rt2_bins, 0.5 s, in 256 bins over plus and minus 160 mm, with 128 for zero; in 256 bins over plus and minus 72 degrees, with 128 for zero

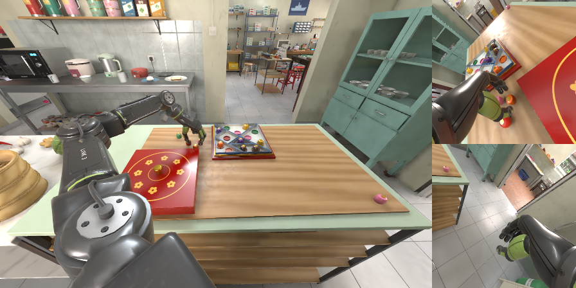R 288 -445 230, 0 0 -100, 97 -25 0, 15, tips 15 32 125, 21 62 125, 4 62 125, -12 62 122, -27 64 109. L 404 542 58, 0 1 -100, -71 71 1, 38, tips 15 -20 124, 24 -73 125, 6 -74 125, -10 -40 66, -22 -39 60. Base. Head 46 37. Camera 80 63 475, 56 57 -60, 71 -70 0

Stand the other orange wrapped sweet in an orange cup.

0 128 128 128 128 128 128 216 128 128 128 128 128 128 128 128 128 128 128 128 128 128 128 131 127 105 127 129 128 186 128 123 128 128 132 128 128 131 128 128 128 128 128 128 128 128 128 128 128 128
